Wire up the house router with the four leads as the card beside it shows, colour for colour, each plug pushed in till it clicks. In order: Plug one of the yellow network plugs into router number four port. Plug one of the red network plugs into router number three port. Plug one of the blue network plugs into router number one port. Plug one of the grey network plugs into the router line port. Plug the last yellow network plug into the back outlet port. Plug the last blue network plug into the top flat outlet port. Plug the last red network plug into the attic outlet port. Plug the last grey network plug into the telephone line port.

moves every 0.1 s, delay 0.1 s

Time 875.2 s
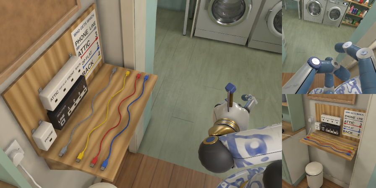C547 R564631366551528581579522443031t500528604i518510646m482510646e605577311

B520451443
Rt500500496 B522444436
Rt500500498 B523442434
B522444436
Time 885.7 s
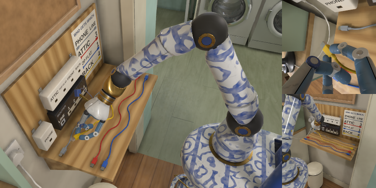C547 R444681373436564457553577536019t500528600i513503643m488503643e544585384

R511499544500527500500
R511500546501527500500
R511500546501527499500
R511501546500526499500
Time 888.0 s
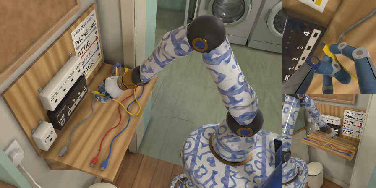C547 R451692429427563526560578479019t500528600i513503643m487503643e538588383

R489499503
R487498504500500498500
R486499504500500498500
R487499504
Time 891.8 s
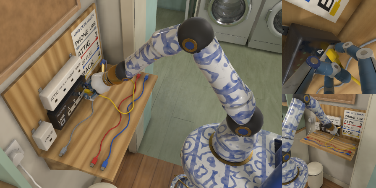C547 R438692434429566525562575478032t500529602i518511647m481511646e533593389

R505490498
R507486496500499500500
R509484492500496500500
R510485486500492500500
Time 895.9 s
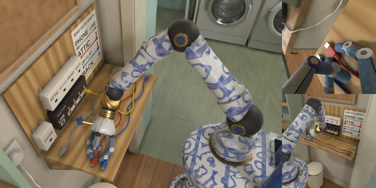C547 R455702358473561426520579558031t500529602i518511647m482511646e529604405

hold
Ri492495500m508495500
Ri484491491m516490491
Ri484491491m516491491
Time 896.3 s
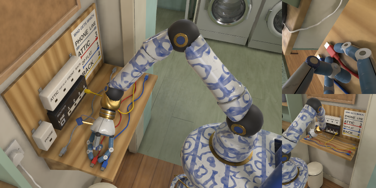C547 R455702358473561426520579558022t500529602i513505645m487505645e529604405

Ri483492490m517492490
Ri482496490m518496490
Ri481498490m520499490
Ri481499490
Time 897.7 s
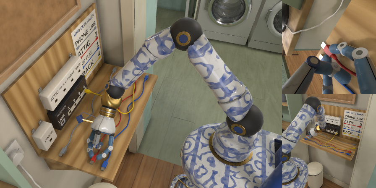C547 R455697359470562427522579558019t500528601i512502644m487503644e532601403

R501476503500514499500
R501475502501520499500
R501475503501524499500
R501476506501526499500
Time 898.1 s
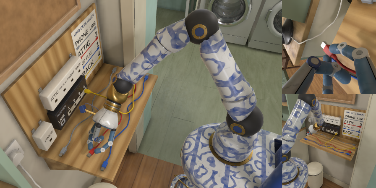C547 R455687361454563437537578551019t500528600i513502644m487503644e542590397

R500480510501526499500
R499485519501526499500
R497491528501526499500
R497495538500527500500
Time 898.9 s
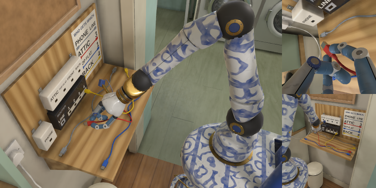C547 R452681387425564487563577511019t500528601i513502644m487503644e556581387

R495501543500525500500
R494506544500524500500
R493511545499522499500e478506486
R491515544499519499500e472510488
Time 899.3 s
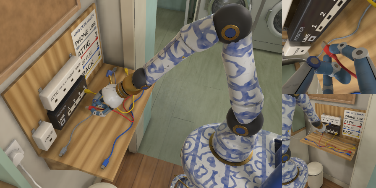C547 R450684409426566513564575485019t500528600i513502644m487503644e550582383

R489517540500515499500e470513492
R487516530500510500500e472514494
R486513519500506500500e475513495
R488509509e482509495
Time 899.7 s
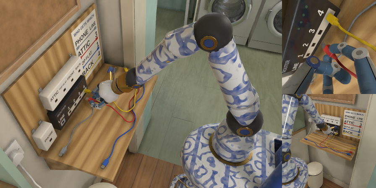C547 R445690419428566522562575476019t500528601i513502644m487503644e539587381

R493505505
R497502502
hold
hold
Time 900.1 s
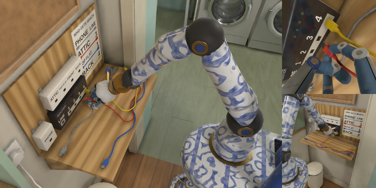C547 R444692420429566522562575477019t500528600i513502644m487503644e537589381

hold
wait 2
R498500500
R496499501500501499500
R495499502499501498500e498501500
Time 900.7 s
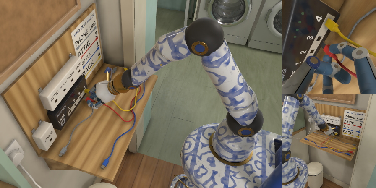C547 R443692421429567523562575476019t500528601i513502644m487503644e536589381

R494498502498501498500e498501502
R494498503499501498500e499502505
R493498503e499502506
R494500503e498503505
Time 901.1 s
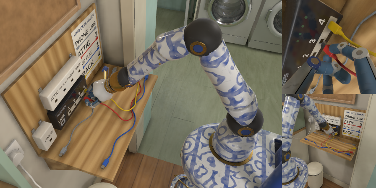C547 R441691422431569523564573474019t500528600i513502644m487503644e536590382

R494500503e497503504
R494500501e497502503
R494499501e497502503
Re498501502
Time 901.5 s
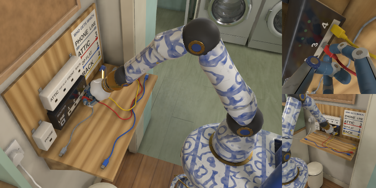C547 R439691422431569522564572474020t500528600i513503644m488504644e535590384

R497500502499500500500
hold
R499500501500500500500
hold
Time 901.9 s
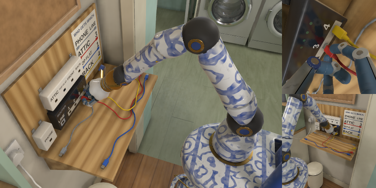C547 R438691423431569522564572474020t500528601i513503644m488505644e535591385

hold
Ri489500495m511499495
Ri508504499m492504499
Rt500500501
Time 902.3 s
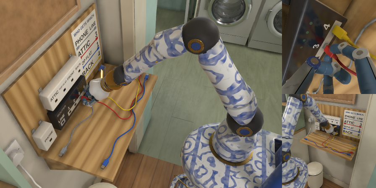C547 R438691423431569522564572474022t500528600i514504643m486505644e535591385

Ri508504498m492504498
Rt500501502i509505500m493504500
Ri504504503m498502502
Ri500503504m502501503
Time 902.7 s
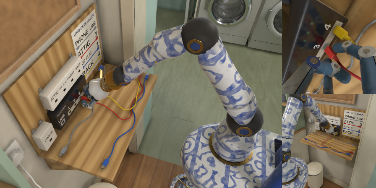C547 R437691422431569522564572474033t500528602i520507641m478510643e535591385

Ri497502503m504500503
Ri498503503m503500502
Rm502500501
hold
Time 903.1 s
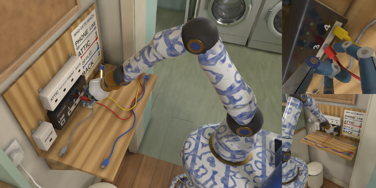C547 R438691423431569522564572474031t500529603i518509646m481510646e535591385

hold
R503501498501500500500
R506502497
R508503495502500499500e498499485
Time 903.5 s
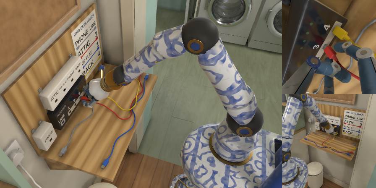C547 R438692422431569523564572475030t500529603i518509646m482510646e535590383

R507502496502500499500e498499484
R505501497
R502500500501500500500
hold
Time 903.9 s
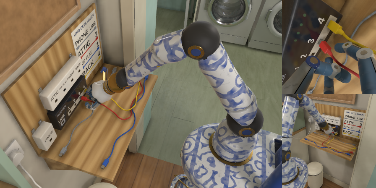C547 R441693421432569524565572476031t500529603i518510646m482510646e534590379

hold
Ri492496501m508496501
Ri484491491m516491491
Ri484491491m516491491
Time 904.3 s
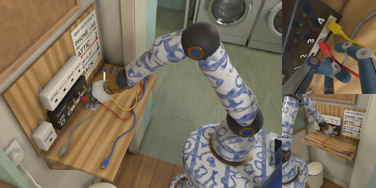C547 R441693421432569524565572477021t500529603i511507646m488507646e534590378

Ri484491490m516491490
Ri484493489m516493489
Ri483494489m517495489
Rt500499499i484496489
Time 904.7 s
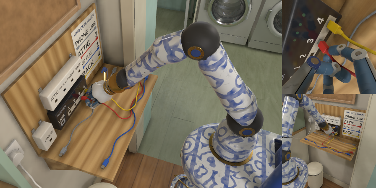C547 R441693421432569524565572477015t500529603i509502642m491502642e534590378

Rt500499498
hold
Rm516497490
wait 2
R497499502
R495499504
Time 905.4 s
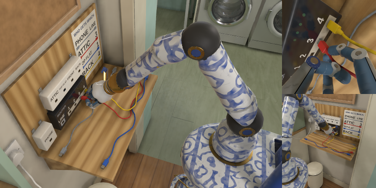C547 R441693421432569524565572477014t500528601i509502642m491501642e534590379

R491499505
R489500506
R487500505t500500499i484493489
R487500505
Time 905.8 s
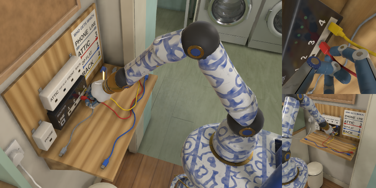C547 R440693422432570524566572477016t500528601i509506642m491506642e533591380

R492499504i484493489
R495499502
R499500501
R503500500t500500501
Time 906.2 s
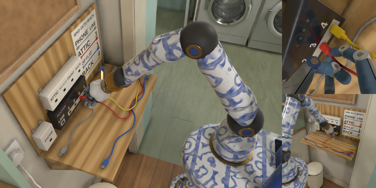C547 R439693422432570524565572477017t500528600i509506642m491506642e533591380

R503499500
hold
hold
Rt500501502i508504499m492504499
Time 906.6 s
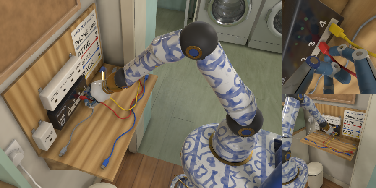C547 R439693422432569524565572477015t500528601i508504642m491504642e533591380

Rt500500499
Ri508505499m493505499
Ri510506502m491506500
Ri506504504m495504503
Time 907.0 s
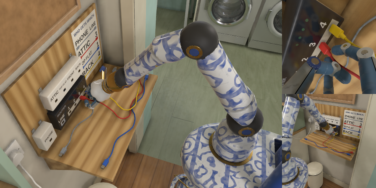C547 R440692422432569524565572477027t500528600i516508640m483509641e533591380

Rt500500501i502502504m499501504
Ri499501503m503499503
Rt500500502i500501503m502499503
Rm501500502
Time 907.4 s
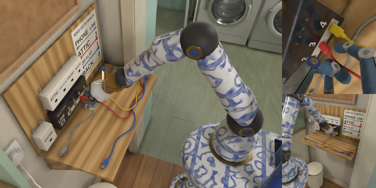C547 R440693422432569524565572477030t500528601i517509644m481510644e533591380

Ri501501502
hold
hold
R501498500
R502495499
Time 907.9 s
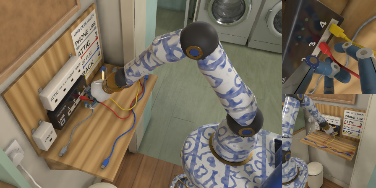C547 R440692422432569524565572477030t500528602i518510646m482511646e534591379

R505490498
R508485497500499500500
R511483492500496501500t500501500
R512484486500492502500
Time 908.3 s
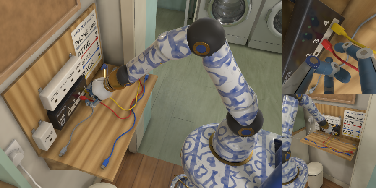C547 R443686419430568522565573479031t500528602i518510646m482510646e539587380

R514488478500486502500
R517490471501481503500
R518492467501477503500
R517495464500474503500
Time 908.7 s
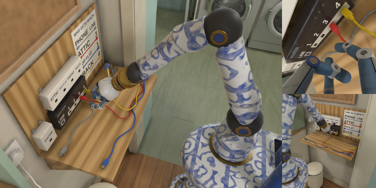C547 R449682409425566506565576496031t500529602i518510646m482510646e550582383

R515498467499474502500
R514500469499474501500
R513500471499474500500
R513501472499474499500
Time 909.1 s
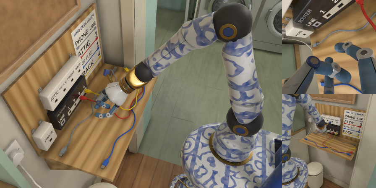C547 R455681394426564479561577519031t500529602i518510646m482510646e553581385

R512501473499474499500
R512502472499474500500
R513505471499474501500
R514510469498473501500
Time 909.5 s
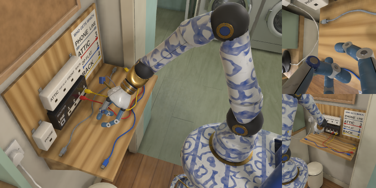C547 R461682380440563451548577541031t500529602i518510646m482510646e551583387

R515514468497473501500
R514518468496474502500
R512520470496478502500
R509521474496482502500
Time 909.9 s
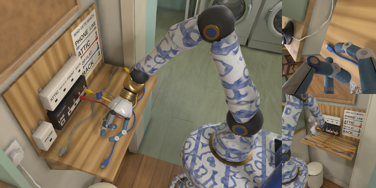C547 R467689368457560433532580550031t500529602i518510646m482510646e543588392

R505520480497488501500
R502518486498493501500
R500513492
R499508497
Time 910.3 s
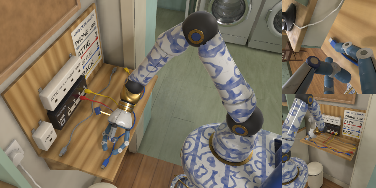C547 R468696362464557426525582551031t500529602i518510646m482510646e536593395

hold
R500501500
hold
hold
R498503494501500499500
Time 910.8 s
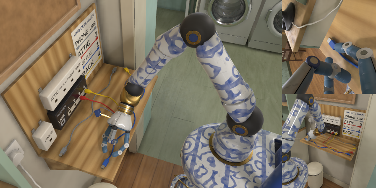C547 R468697361464557426525582551031t500529602i518510646m482510646e536593396

R496506489
R496509489
R498510494
R499509498
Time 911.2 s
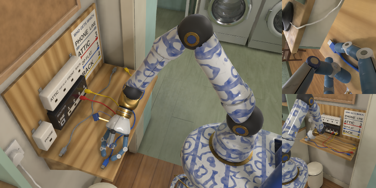C547 R467700358465558426525582552031t500529602i518510646m482510646e533595395

R499507499
R498504500
R496502501
R496500499
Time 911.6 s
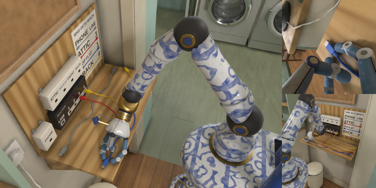C547 R466703358465558426525582552031t500529602i518510646m482510646e531597396

R497499497
R500499497
R502500498
hold
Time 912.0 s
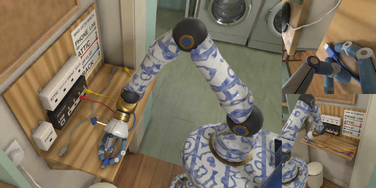C547 R465702357465558427525582552031t500529602i518510646m482510646e531597396

hold
hold
R500499500i492496501m508496501
Ri484491491m516491491
Ri484491491m516491491
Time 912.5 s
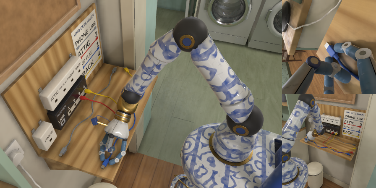C547 R465702356465558427525582552022t500529602i513505645m487505645e531597396

R500500500i483492490m516491490
Ri482496490m518495490
Ri480499489m519499489
Ri481500490m519500490
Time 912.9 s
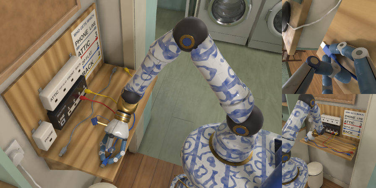C547 R465702356465558427525582552020t500529602i512502643m487502643e531597396

Rt500499499
Rt500499498
hold
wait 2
R500497500
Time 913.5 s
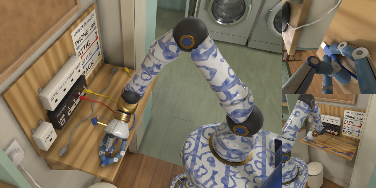C547 R465702356465558427525582552020t500528600i512503643m487503643e531597396

R501494501
R501490503500501500500
R501486504500503499500
R499483507500508499500
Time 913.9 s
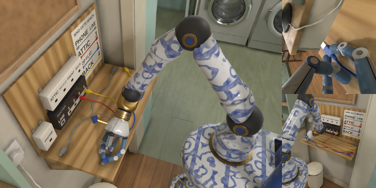C547 R466698358463558428528581551019t500528600i512503643m487503643e534594394

R498482509501513499500
R496484510502518499500
R494485511502522499500
R493487511502524498500
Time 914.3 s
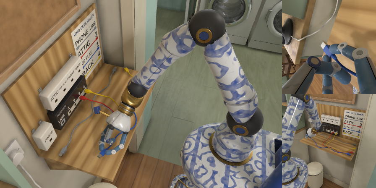C547 R463691363446561442542580543020t500528600i512503643m487503643e543587390

R493487512502525498500
R493487512502525499500
R492488513502525499500
R491491516502526498500
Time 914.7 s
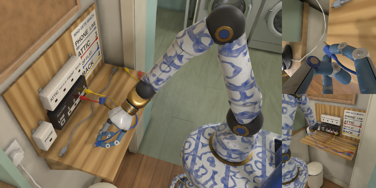C547 R460687368432563462555578530020t500528600i512503643m487503643e551582383

R489493519502526499500
R487496521501526499500
R486498522500525500500
R487499520500522500500
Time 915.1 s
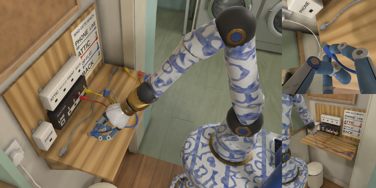C547 R454685377424564489564577508019t500528600i512503643m487503643e553581377

R489500518500519500500e492502479
R489501517500517500500e488504469
R485503522501518500500e482508459
R480504529501519500500e476514455
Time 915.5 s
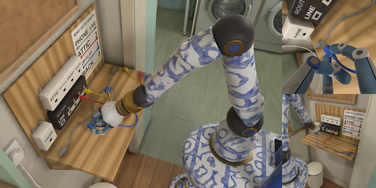C547 R450686386425565509564576491020t500528600i512503643m487503643e547582366

R476505532502517501500e471519462
R474508531502514501500e469521473
R477510525502509501500e471520482
R481510516501505501500e476518488
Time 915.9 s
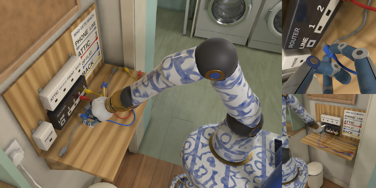C547 R439690399428565524561576479019t500528600i512503643m487503643e536590356

R487507509e484513491
R492504504
hold
R499500501501500500500
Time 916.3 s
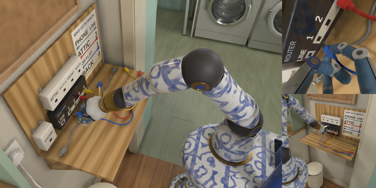C547 R437692400427564525561577479020t500528600i512503643m487503643e531593355

hold
hold
R498500500
R496500500500501499500
